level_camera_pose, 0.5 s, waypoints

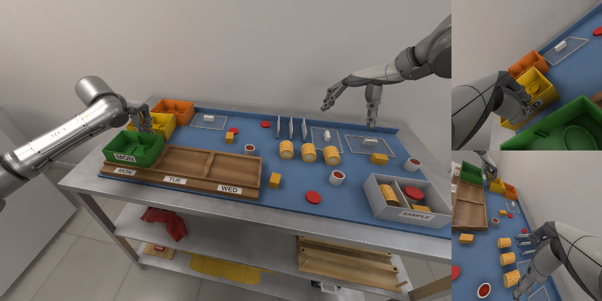R 324 280 450, 0 100 0, -58 0 82, 104, tips 9 -10 133, 25 112 135, 6 113 135, -11 113 131. L -301 433 595, 1 100 6, -20 6 -98, 0, tips 17 -43 133, 25 -56 134, 8 -60 135, -11 -43 66. Base. Head 0 42. Camera 494, 0 67 74, 100 0 0
R581570363500600500442500582104t500500500i500500500m500500500r500500500 L425608399501600506480506402000t500500500i500500500m500500500r500500500 B500500500 E500500

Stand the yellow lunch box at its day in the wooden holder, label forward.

L425602399t505461478i495520489m497520488r500498495
